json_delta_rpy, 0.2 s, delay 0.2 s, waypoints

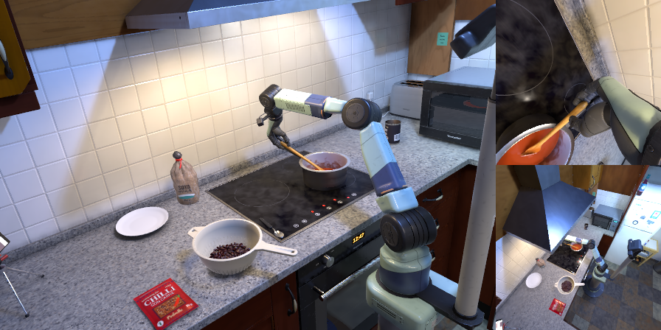R 642 -70 161, -40 -42 -82, 88 7 -46, 22, tips 15 31 123, 21 67 125, 4 69 125, -12 68 122, -28 70 109. Camera -501 869 755, 76 -49 -41, -58 -81 -11

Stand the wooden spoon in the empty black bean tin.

{"arm": {"position": {"x": -1.7, "y": 0.4, "z": -1.1}, "rotation": {"roll": 0.4, "pitch": -0.3, "yaw": -0.3}, "grip": 0.18, "thumb": {"thumb_x": 0.1, "thumb_y": 1.1, "thumb_z": 0.5}, "index": {"index_x": 0.0, "index_y": -4.5, "index_z": -0.5}, "middle": {"middle_x": 0.0, "middle_y": -5.6, "middle_z": 0.1}, "ring": {"ring_x": 0.0, "ring_y": -5.0, "ring_z": 0.0}, "little": {"little_x": 0.0, "little_y": -5.0, "little_z": 0.0}}}
